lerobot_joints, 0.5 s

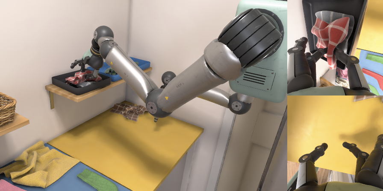R joints 2 -4 3 97 -13 -90 79, 509 -204 903, 16 6 -99, 35 -94 0, 40, tips 0 -30 145, 23 103 129, 0 28 146, -23 102 129. L joints 36 -7 -5 86 -19 -93 24, 727 105 1162, 49 -9 -87, -87 3 -49, 0, tips 0 -1 143, 23 -78 145, 0 -18 144, -23 -78 145. Torso joints 942. Base. Camera -24 854 1549, 47 -79 -41, -84 -54 8
{"right_j1.pos": 1.7, "right_j2.pos": -3.7, "right_j3.pos": 3.1, "right_j4.pos": 97.1, "right_j5.pos": -13.2, "right_j6.pos": -89.6, "right_j7.pos": 79.4, "right_grip.pos": 32, "right_thumb_x.pos": 0.0, "right_thumb_y.pos": -29.6, "right_thumb_z.pos": 144.8, "right_index_x.pos": 23.0, "right_index_y.pos": 102.6, "right_index_z.pos": 129.0, "right_middle_x.pos": 0.0, "right_middle_y.pos": 28.1, "right_middle_z.pos": 146.2, "right_ring_x.pos": -23.0, "right_ring_y.pos": 102.4, "right_ring_z.pos": 129.2, "left_j1.pos": 36.5, "left_j2.pos": -7.0, "left_j3.pos": -5.1, "left_j4.pos": 86.0, "left_j5.pos": -19.4, "left_j6.pos": -93.1, "left_j7.pos": 23.6, "left_grip.pos": 0, "left_thumb_x.pos": 0.0, "left_thumb_y.pos": -1.0, "left_thumb_z.pos": 143.2, "left_index_x.pos": 23.0, "left_index_y.pos": -77.6, "left_index_z.pos": 145.3, "left_middle_x.pos": 0.0, "left_middle_y.pos": -18.2, "left_middle_z.pos": 144.4, "left_ring_x.pos": -23.0, "left_ring_y.pos": -77.9, "left_ring_z.pos": 144.9, "t1.pos": 941.8, "forward.pos": 0.0, "left.pos": 0.0, "turn_left.pos": 0.0}

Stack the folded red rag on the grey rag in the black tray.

{"right_j1.pos": 1.7, "right_j2.pos": -3.7, "right_j3.pos": 3.1, "right_j4.pos": 97.1, "right_j5.pos": -13.2, "right_j6.pos": -89.6, "right_j7.pos": 79.4, "right_grip.pos": 32, "right_thumb_x.pos": 0.0, "right_thumb_y.pos": -30.2, "right_thumb_z.pos": 144.9, "right_index_x.pos": 23.0, "right_index_y.pos": 102.1, "right_index_z.pos": 129.4, "right_middle_x.pos": 0.0, "right_middle_y.pos": 28.6, "right_middle_z.pos": 146.0, "right_ring_x.pos": -23.0, "right_ring_y.pos": 102.7, "right_ring_z.pos": 128.9, "left_j1.pos": 37.6, "left_j2.pos": -6.8, "left_j3.pos": -6.2, "left_j4.pos": 84.2, "left_j5.pos": -18.8, "left_j6.pos": -95.2, "left_j7.pos": 24.3, "left_grip.pos": 0, "left_thumb_x.pos": 0.0, "left_thumb_y.pos": -16.4, "left_thumb_z.pos": 133.3, "left_index_x.pos": 23.0, "left_index_y.pos": -78.5, "left_index_z.pos": 144.9, "left_middle_x.pos": 0.0, "left_middle_y.pos": 7.1, "left_middle_z.pos": 133.5, "left_ring_x.pos": -23.0, "left_ring_y.pos": -78.5, "left_ring_z.pos": 145.1, "t1.pos": 941.8, "forward.pos": 0.1, "left.pos": 0.1, "turn_left.pos": 0.0}
